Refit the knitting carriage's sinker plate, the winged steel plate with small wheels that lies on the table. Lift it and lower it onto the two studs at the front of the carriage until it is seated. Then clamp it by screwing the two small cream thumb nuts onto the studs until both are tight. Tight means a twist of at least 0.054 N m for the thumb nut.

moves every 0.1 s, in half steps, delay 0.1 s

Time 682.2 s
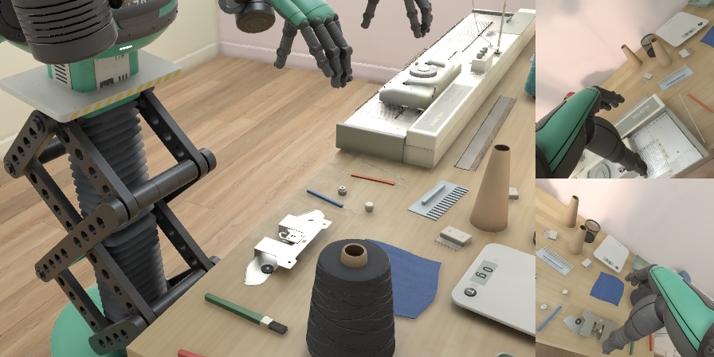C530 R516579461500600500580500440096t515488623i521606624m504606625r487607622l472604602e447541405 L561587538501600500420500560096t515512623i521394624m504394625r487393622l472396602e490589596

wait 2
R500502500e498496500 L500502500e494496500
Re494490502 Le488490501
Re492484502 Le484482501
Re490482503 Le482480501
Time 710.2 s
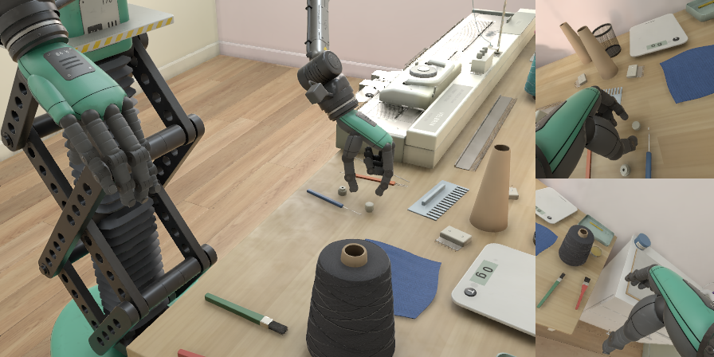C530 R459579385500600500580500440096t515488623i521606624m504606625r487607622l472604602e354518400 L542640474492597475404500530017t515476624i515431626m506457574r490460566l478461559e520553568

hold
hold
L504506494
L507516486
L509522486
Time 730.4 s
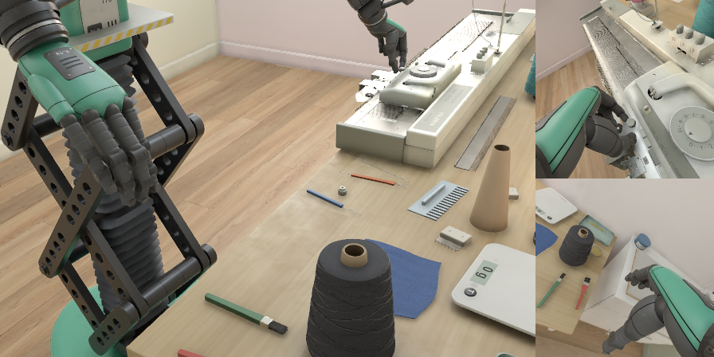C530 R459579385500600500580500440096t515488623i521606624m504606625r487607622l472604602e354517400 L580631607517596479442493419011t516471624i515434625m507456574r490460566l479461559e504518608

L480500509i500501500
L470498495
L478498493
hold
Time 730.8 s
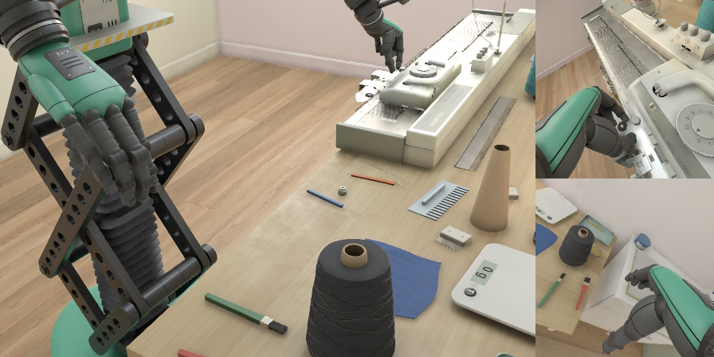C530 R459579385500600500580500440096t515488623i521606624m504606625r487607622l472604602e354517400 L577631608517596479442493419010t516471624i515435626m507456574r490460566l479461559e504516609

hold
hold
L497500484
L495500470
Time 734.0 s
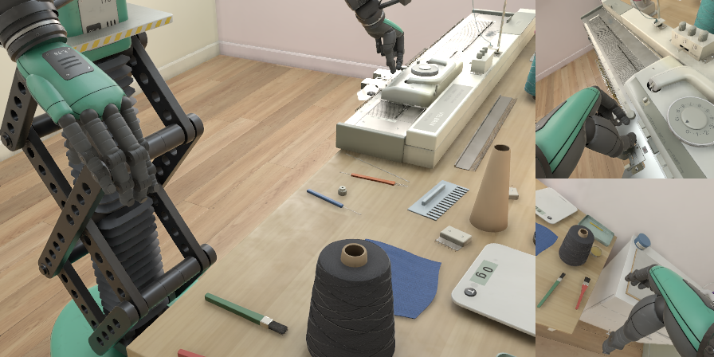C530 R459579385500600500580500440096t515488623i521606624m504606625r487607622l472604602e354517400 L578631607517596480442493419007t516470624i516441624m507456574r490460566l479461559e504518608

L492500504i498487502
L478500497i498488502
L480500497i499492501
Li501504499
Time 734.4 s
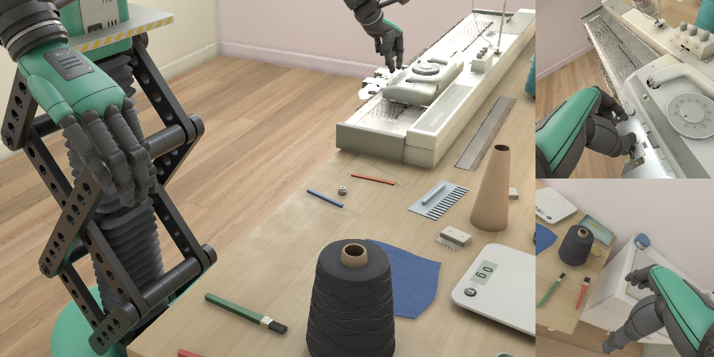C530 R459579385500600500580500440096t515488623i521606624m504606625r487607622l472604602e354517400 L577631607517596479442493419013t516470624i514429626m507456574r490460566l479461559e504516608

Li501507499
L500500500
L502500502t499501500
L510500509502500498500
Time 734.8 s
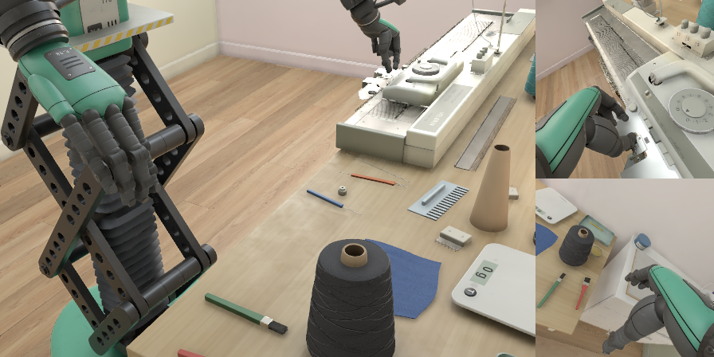C530 R459579385500600500580500440096t515488623i521606624m504606625r487607622l472604602e354517400 L576631607517596479442493419011t515471624i515434626m507456574r490460566l479461559e503516609

L519500517506500496500
L527502521508498496500
L531502521508498496500
L528502507
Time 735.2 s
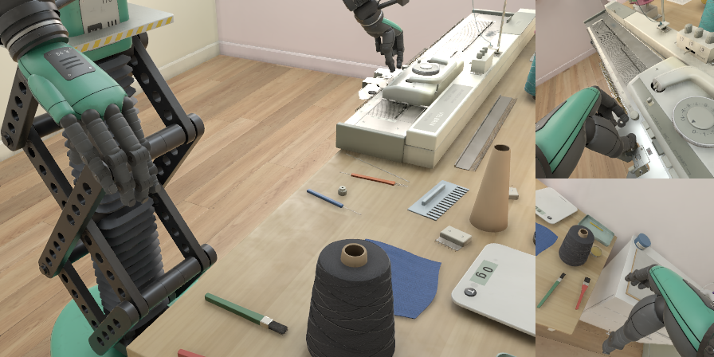C530 R459579385500600500580500440096t515488623i521606624m504606625r487607622l472604602e354517400 L579631611520597483442497419011t515472624i515435626m507456574r490460566l479461559e504518608

L520502495502500498500
L510502494
hold
hold
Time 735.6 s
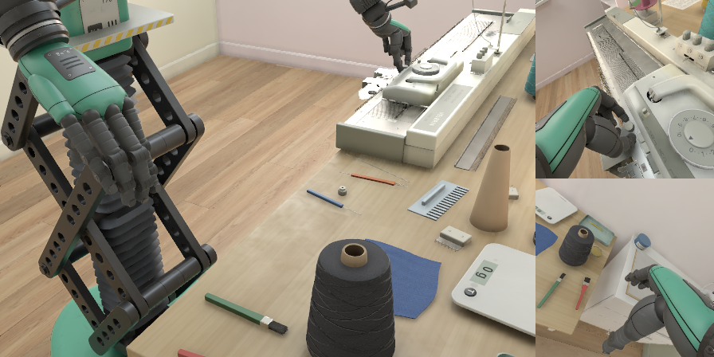C530 R459579385500600500580500440096t515488623i521606624m504606625r487607622l472604602e354517400 L584632611521597485442500418011t515472624i515435626m507456574r490460566l479461559e506521607

L502500500t500498500i500502500
Lt501495499i501507499
L502500500t500499500i500503500
Lt500497500i500505500
Lt500502500i500504500
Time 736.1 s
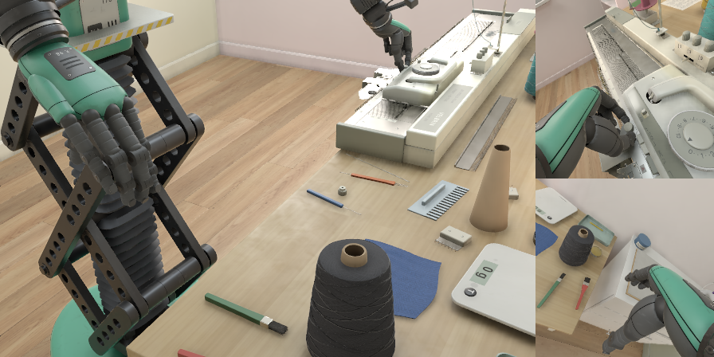C530 R459579385500600500580500440096t515488623i521606624m504606625r487607622l472604602e354517400 L584632611521597485442500418007t515469624i516439625m507456574r490460566l479461559e506521606

Li501505500
Lt501490498i502510497m500500499r500500499
L500500500t502480494i503519492m500500497r500500497l501499498
hold
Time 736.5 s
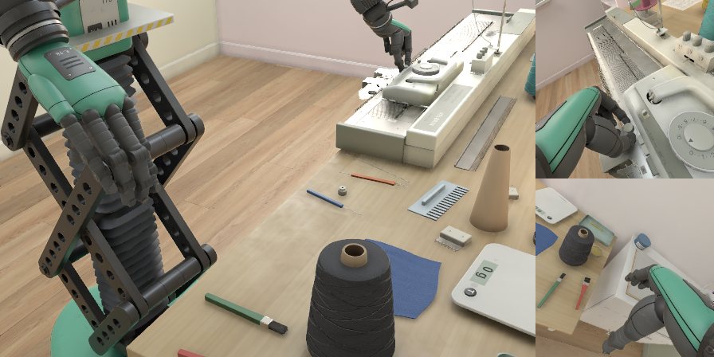C530 R459579385500600500580500440096t515488623i521606624m504606625r487607622l472604602e354517400 L584632611521597485442500418006t515469624i516442626m507456574r490460566l479461559e506521606

Lt502480493i503519492m500500497r500500497l501500497
Lt503479493i504520491m500500497r500500497l500500498
Lt502485496i503514495m500500497l500500498
Lt502484495i503516494m500500497r500500497l500500498
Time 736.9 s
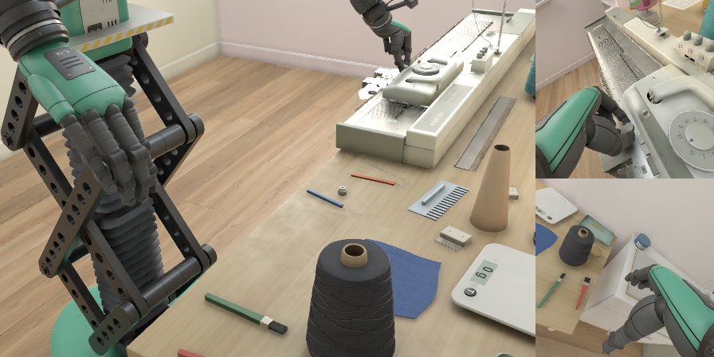C530 R459579385500600500580500440096t515488623i521606624m504606625r487607622l472604602e354517400 L584632611521597485442500418003t514467624i516443625m507456570r490460561l479460556e506521606

Lt503480493i504519492m500500497l500499498
Lt504477491i504523489m500500497r500499497l500499498
L502498498t504474490i502526487m500500497l500499498
L504498500500508500500t504476491i500524488m500500497r500499498l500499498
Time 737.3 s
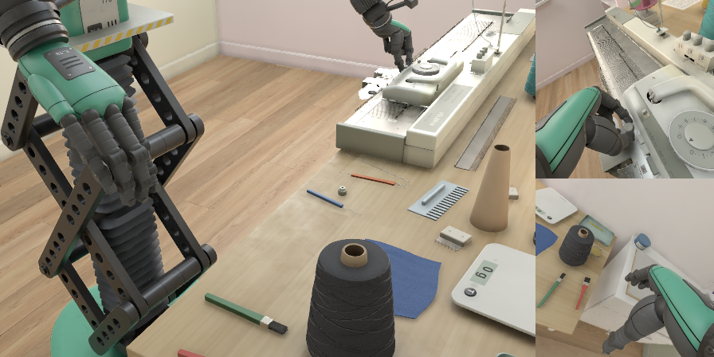C530 R459579385500600500580500440096t515488623i521606624m504606625r487607622l472604602e354517400 L584632611521597485442500418003t513467624i518443625m507456566r490459558l479459553e506521606

L502498502500522500500t506482494i502518492m500500497r500499498l500499498
L502498502500532498500t506484495i501516494m500499498
L502498502500534498500t505485495i501514494r499499499e494496504
L502498502500534500500i502514495r499499499
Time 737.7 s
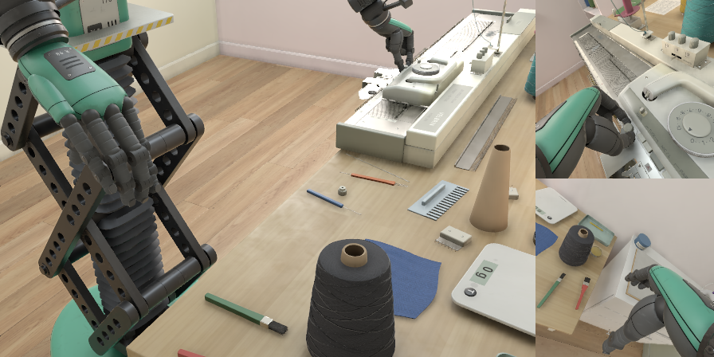C530 R459579385500600500580500440096t515488623i521606624m504606625r487607622l472604602e354518400 L585632611518597481427500432004t515468624i516443625m507455562r490458556l478458551e505521607

L504498502500536500500
L504496502500532498500
L504496500500524498500t501481493i503517493r500499500
L504496500500518500500t500477492i503520491e498502500
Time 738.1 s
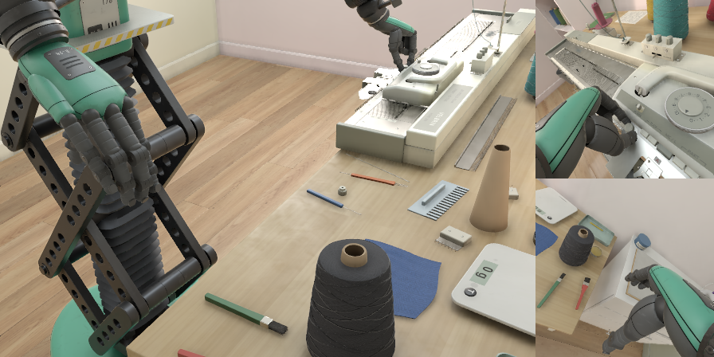C530 R459579385500600500580500440096t515488623i521606624m504606625r487607622l472604602e354518400 L585632612513597478414500449005t518468624i516443625m507455562r490458556l478458551e505520608

L506494500500516498500t500474490i504523489e498502500
Re500498500 L506496498500516498500t500471488i504526487e490510506
Lt500468486i504528485
L504496498t500466485i506529485
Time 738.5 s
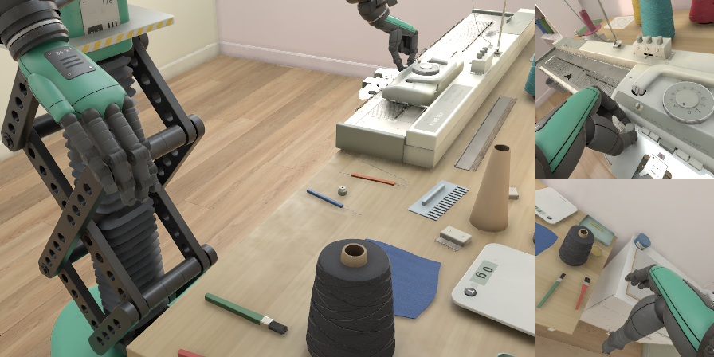C530 R459579385500600500580500440096t515488623i521606624m504606625r487607622l472604602e354518400 L584632612511597477409500458004t519469624i516444625m507455562r490457556l478458551e504521608

Lt500466484
hold
hold
hold
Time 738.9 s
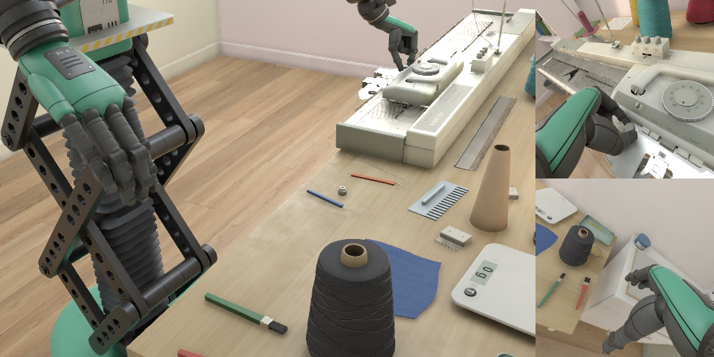C530 R459579385500600500580500440096t515488623i521606624m504606625r487607622l472604602e354518400 L584632612510597477409500460004t519468624i516444625m507455562r490457556l478458551e503522609

L502496500t499476491i504522490
Lt499493498i501507498
L500494500498492500500t500501500i500499500
L498496500498484500500t500501500
L496498500500480500500t500501500i500498500
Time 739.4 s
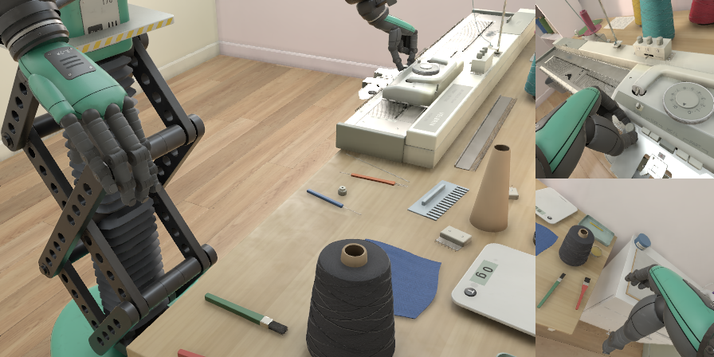C530 R459579385500600500580500440096t515488623i521606624m504606625r487607622l472604602e354518400 L584632612512596476410500456007t519470625i516442626m507455562r490457556l478458551e503522609

L496498500502476500500t500501500i500498500
L498498500502470500500t500503499i499497499
L498500498500466502500
L498502496498466502500t500502500m500500501
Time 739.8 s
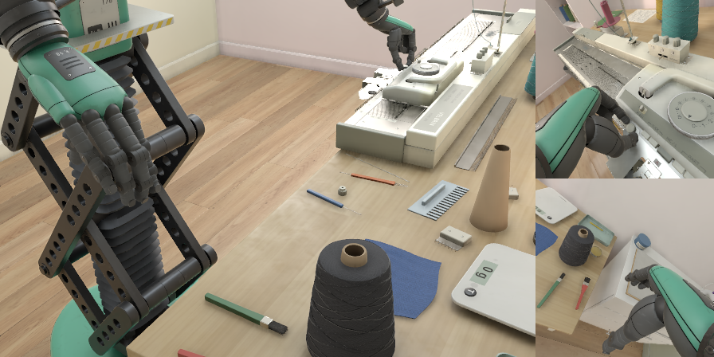C530 R459579385500600500580500440096t515488623i521606624m504606625r487607622l472604602e354518400 L584631612517597480421501439010t518472624i515439625m507455562r490457556l478458551e503521609

L500502496500466500500t499499500i500498500m500500502r500500503l500501501
L500500498500464500500t498498501i500498501m500502507r500501504l501502505
L500500498500470500500t498498500m500503506r500502507l500501504
Lt498499500m499501507r500501504l501502504
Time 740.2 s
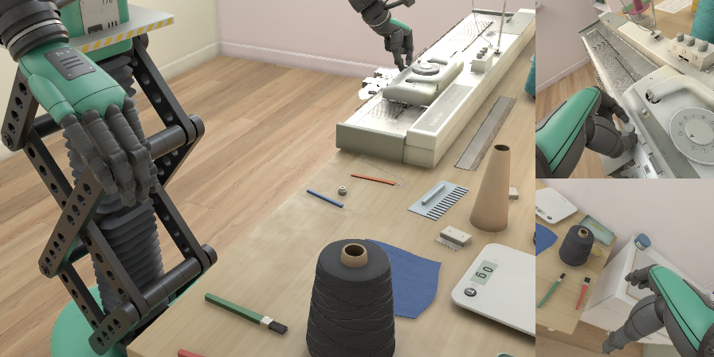C530 R459579385500600500580500440096t515488623i521606624m504606625r487607622l472604602e354518400 L584632612521596484439500420011t517472624i515436625m507456567r490458559l478460554e505521608

Lm499500505r500500503l501502503
Lm500499503r500500502l501501503
Lm500499502
hold
Lr500501501l500499501
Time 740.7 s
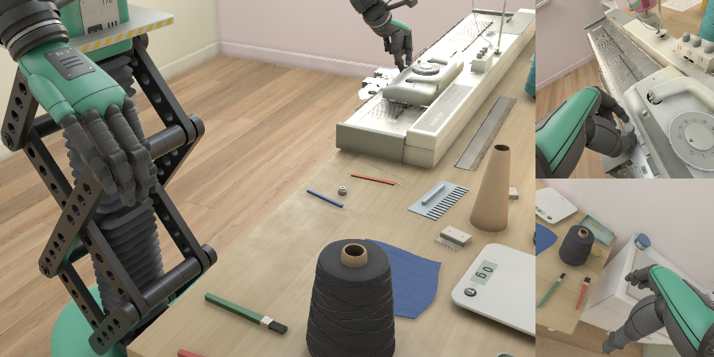C530 R459579385500600500580500440096t515488623i521606624m504606625r487607622l472604602e354518400 L584632611522596485442500419010t516471624i515436626m506456573r490459564l479462558e505522607

Lt499499500i500503499m500500501r500501502
L498500498t500494499i501507498m500500499r500501500
L498500496t499496500i500505500m500500501r500500501l500500501
L500500498t500496500
Lt501488496i502510496m500501500r500500499l500500499
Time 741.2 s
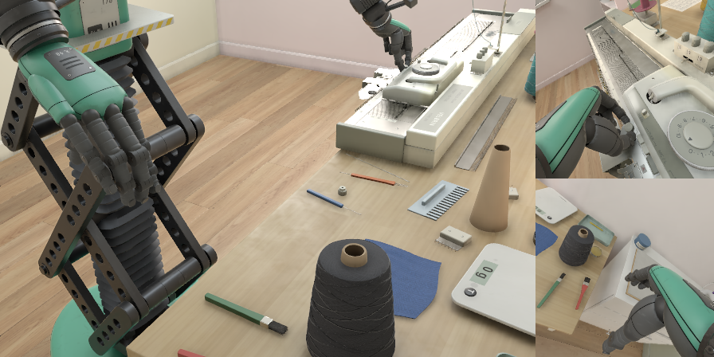C530 R459579385500600500580500440096t515488623i521606624m504606625r487607622l472604602e354518400 L584632611522596485442500419006t515469624i516440625m506456573r490460565l478461559e505522607

Lt503473488i505526487m500500497r500500497l501500497
Lt505460478i508537476
Lt505462479i507536478m500500497r500500497l501499497
L502500500500506500500t506461479i508537477m500500497r500500497
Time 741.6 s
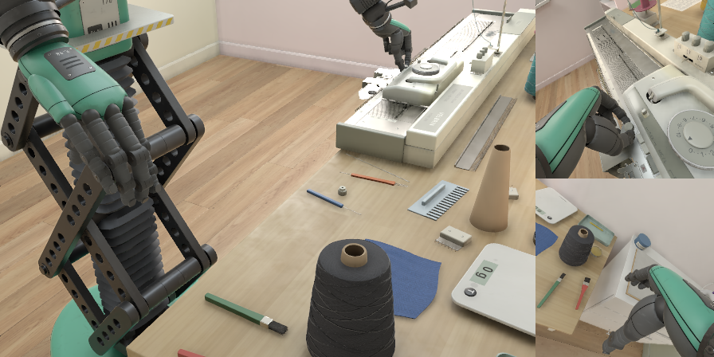C530 R459579385500600500580500440096t515488623i521606624m504606625r487607622l472604602e354518400 L584632611521596485442500419002t514465623i516442624m506456571r490460563l479461557e505522607

L504500500500520500500t507462480m500500497l500500498
L504500502500532500500m500500497r500500497l500500498
L504500502500536500500
L504500500500536500500t506462479m500500497r500499497l500499498
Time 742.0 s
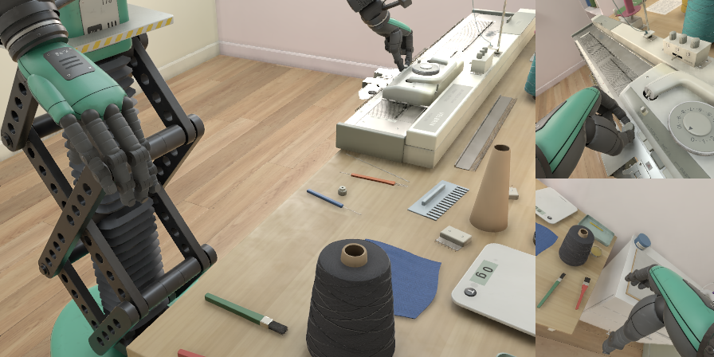C530 R459579385500600500580500440096t515488623i521606624m504606625r487607622l472604602e354518400 L584632611518597482429500429002t515466623i516442624m507456568r490460560l479460554e504521608

L506500500500536498500
L506498500500534498500m500500497r500499498l500499498
L506498498500530500500
L508496498498524500500
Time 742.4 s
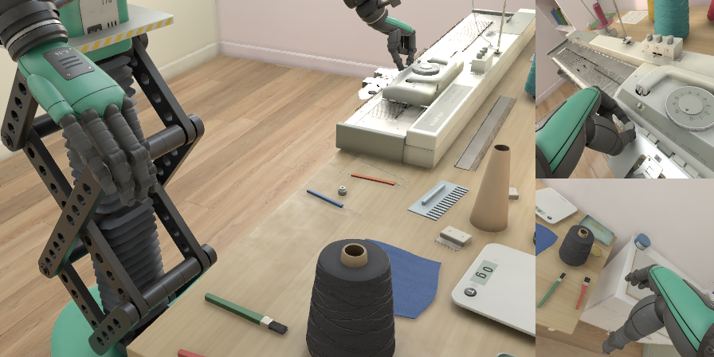C530 R459579385500600500580500440096t515488623i521606624m504606625r487607622l472604602e354518400 L584632612513597478414500449002t517466623i516442624m507456565r490459557l478459552e504521608

L506496498498520500500i508536478m500499498r499499499l500499499
L506498496500512500500
hold
L504498496500502498500
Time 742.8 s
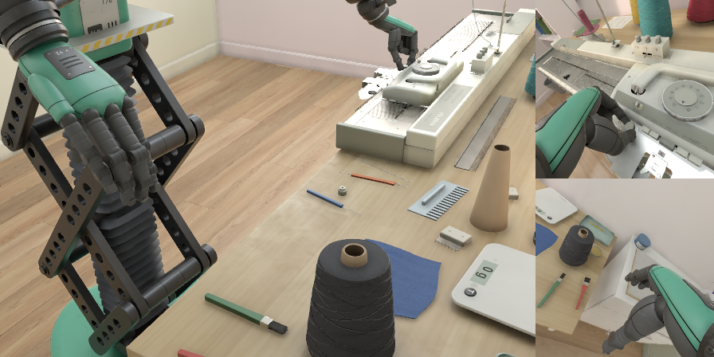C530 R459579385500600500580500440096t515488623i521606624m504606625r487607622l472604602e354518400 L584632612510597477409499459002t518466624i516442624m507455563r490458556l478458551e503521608

hold
hold
hold
L502496498t501472487i506527486r500499500
Lt500491497i501509497r500499500
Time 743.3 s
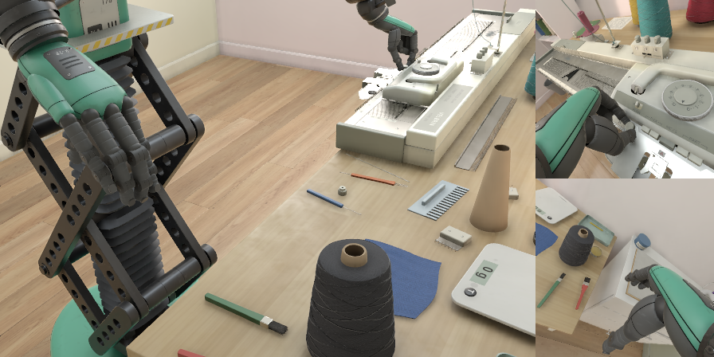C530 R459579385500600500580500440096t515488623i521606624m504606625r487607622l472604602e354518400 L584632612510597477409500460002t518466624i516442624m507455563r490458556l478458551e503522609

L498494500t500501500i500499500r500501500
L496492502t500501500i500499500r500501500
L492488504t500501500i500499500
L490484504t500501500
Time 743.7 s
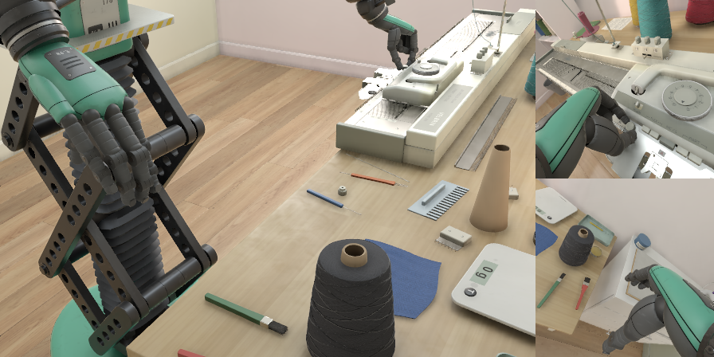C530 R459579385500600500580500440096t515488623i521606624m504606625r487607622l472604602e354518400 L584632612511597476408500460006t518468624i516439625m507455562r490458556l478458551e503521609

hold
Lt500502500i500500499m500500501l500500501
L500498498t499502500i500499500m500500502r500502503l500501501
Lt498502500m500501507r500501506l500502503
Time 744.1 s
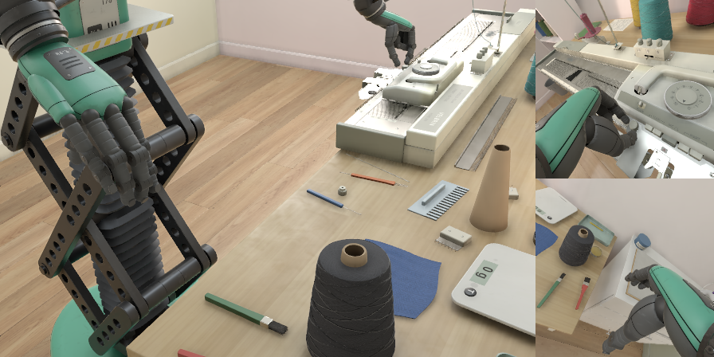C530 R459579385500600500580500440096t515488623i521606624m504606625r487607622l472604602e354518400 L582629613511597477408500460007t518469624i516439624m507455563r490458556l478458551e501519610

Li500498501m500501505r500501505l501502506
L498498502m499501507l501501503
L492488502i499499500m499500505r500500502l501500502
L484476499502502500500t499503500i499496500m500500505r500500502l500500502
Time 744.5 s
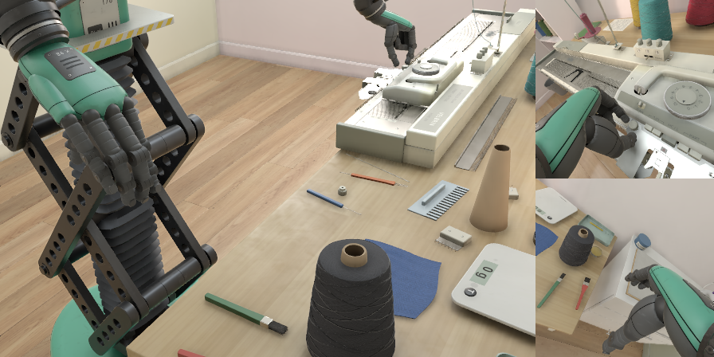C530 R459579385500600500580500440096t515488623i521606624m504606625r487607622l472604602e354518400 L582629613511597476408500460009t516471624i516437625m507457569r490460562l478460556e501519611

L473474475510508502500t499505500i499494500r500500502e484466509
L465482446516516503500i500495500r500500502
L460490426522522503500r500500502l501500501
L458496416524524503500r500500502l501500501
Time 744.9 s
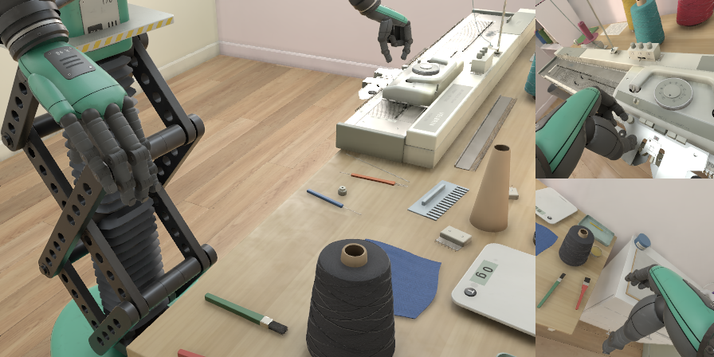C530 R459579385500600500580500440096t515488623i521606624m504606625r487607622l472604602e354518400 L577625607509598482406502466016t515475624i515432625m507457574r490460564l478460558e498512612

L458498414524524503500
L458500414524526505500l500501501
L458500414524526505500
L458498414524526503500
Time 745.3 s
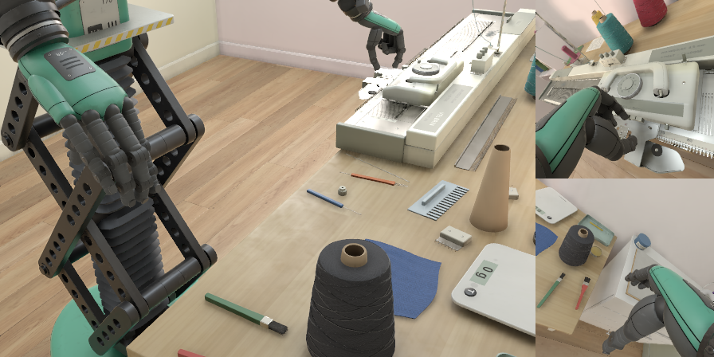C530 R459579385500600500580500440096t515488623i521606624m504606625r487607622l472604602e354518400 L568624589505600500401505484017t515476624i515431625m507457574r490460566l479460559e498509612

L458498414524524503500
L458500414526524503500
L460500412526526501500
L462500412524526501500
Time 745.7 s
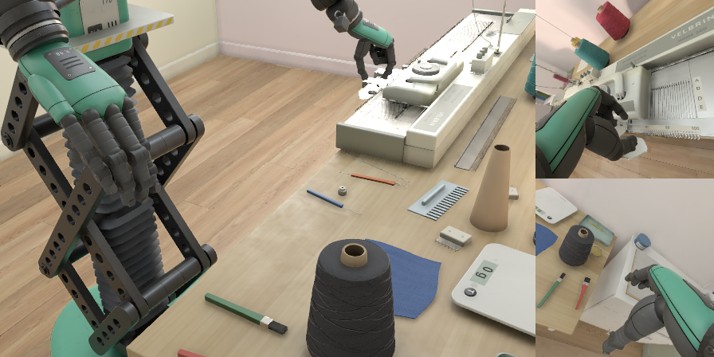C530 R459579385500600500580500440096t515488623i521606624m504606625r487607622l472604602e354518400 L558624571505598519400504504017t515476624i515431625m507457574r490460566l478461559e502513610

L464502410524524499500
L465502408524524497500
L467504407524524495500
L471506407524526493500
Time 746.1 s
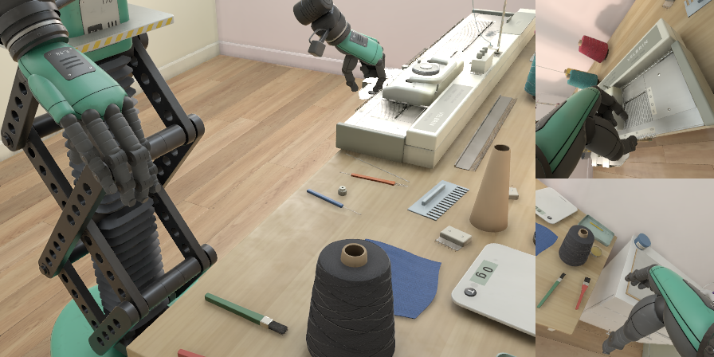C530 R459579385500600500580500440096t515488623i521606624m504606625r487607622l472604602e354518400 L551624552511593535403503523017t515476624i515431625m507457574r490460566l478461559e508524605

L473506407522526491500
L476506409521524489500
L476508409521524489500
L475508407521526489500e520566423
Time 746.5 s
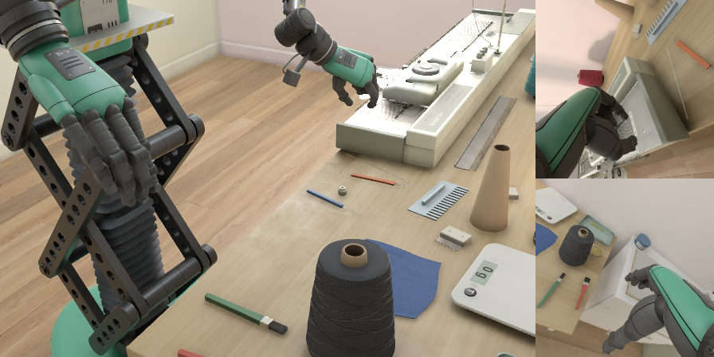C530 R459579385500600500580500440096t515488623i521606624m504606625r487607622l472604602e354518400 L545625532525585547409503542017t515476624i515431625m507457574r490460566l478461559e513540593

L475508407521526489500e516558419
L476510409521526487500e508556416
L474516411519524487500e502552414
L472524413517522489500
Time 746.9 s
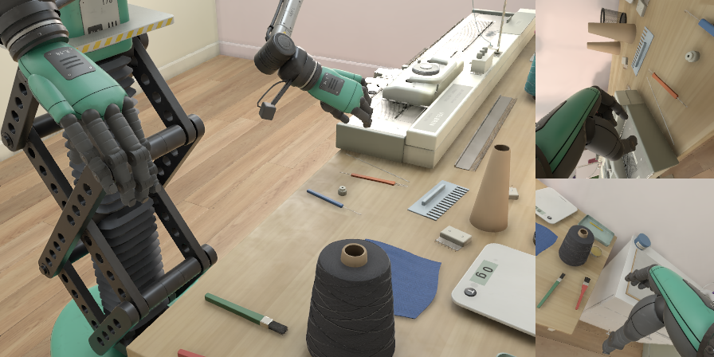C530 R459579385500600500580500440096t515488623i521606624m504606625r487607622l472604602e354518400 L540627510544571555420502561017t515476624i515431625m507457574r490460566l478461559e517557571

L472532419516518491500
L474538427514514491500
L475544437510512492500
L477542447506510494500
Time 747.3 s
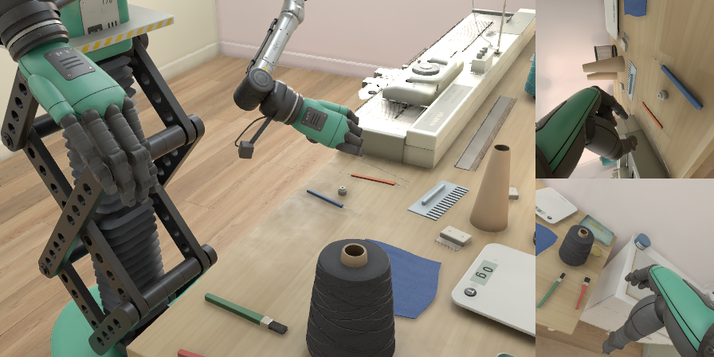C530 R459579385500600500580500440096t515488623i521606624m504606625r487607622l472604602e354518400 L535633495554562557428500569017t515476624i515431625m507457574r490460566l478461559e514564557

L482534461504508496500
L487522475502506496500
L493512486
hold
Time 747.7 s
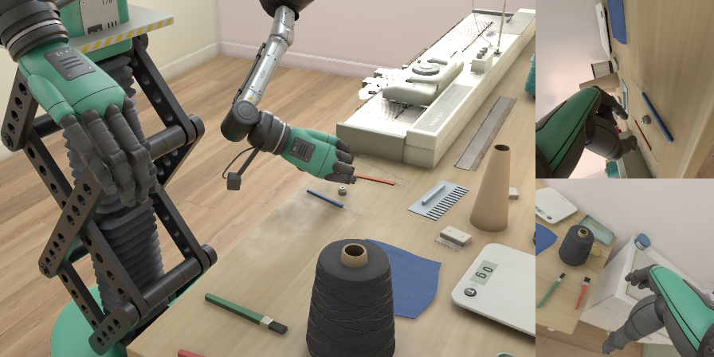C530 R459579385500600500580500440096t515488623i521606624m504606625r487607622l472604602e354518400 L532640485560557556432500573017t515476624i515431625m507457574r490460566l478461559e509570547

hold
hold
L500512502t500499500i500502500e500498494
L498524502t501490498i501510498m500500498r500500498l501500499
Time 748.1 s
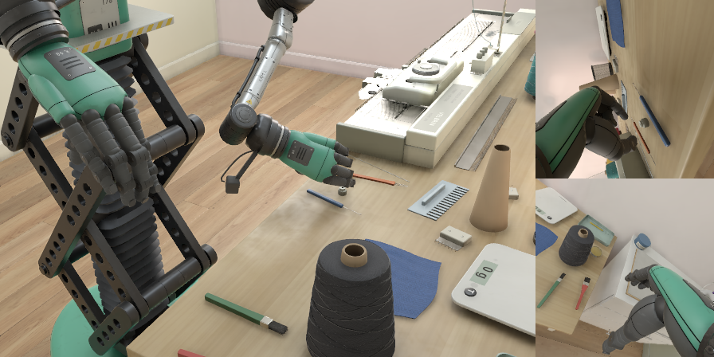C530 R459579385500600500580500440096t515488623i521606624m504606625r487607622l472604602e354518400 L531641485560557555432500574017t515476624i515431625m507457574r490460566l478461559e509570546

L498524500t500498500i500502500m499500500r500499500l501500500
L500522502t501490498i501510498m500500498r500500498l500499499
L500518500t499504501i499495501m500500501r500500501l500500501
L500514500i499495501
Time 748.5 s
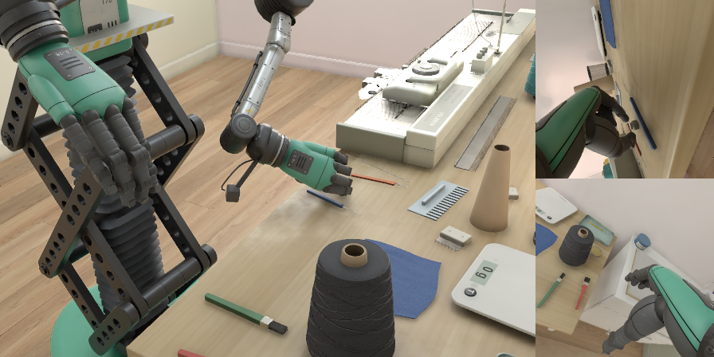C530 R459579385500600500580500440096t515488623i521606624m504606625r487607622l472604602e354518400 L531646485560557555432500573008t516470623i516437624m506457573r490460565l479461559e507571544

hold
Lt500503501
hold
hold
L500500500t500498500i500501500
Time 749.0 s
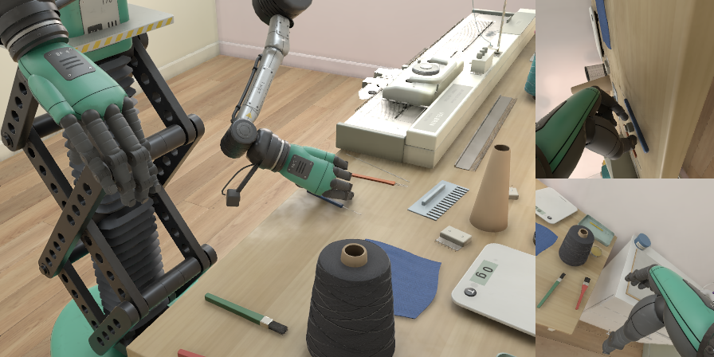C530 R459579385500600500580500440096t515488623i521606624m504606625r487607622l472604602e354518400 L531648485560557555432500574015t515475624i515432625m506457574r490460566l479461560e506572544

Lt501494499i501505499m500500499r500500499l500500499
Lt500497500i500502500m500500501r500499500l501500500
L500500500t500498500i500502500m499500500r500500499l501500500
Lt500495499i500505499m500500498r500500498l500500498
Lt500499500i500501500m500499500r500501500l499500500
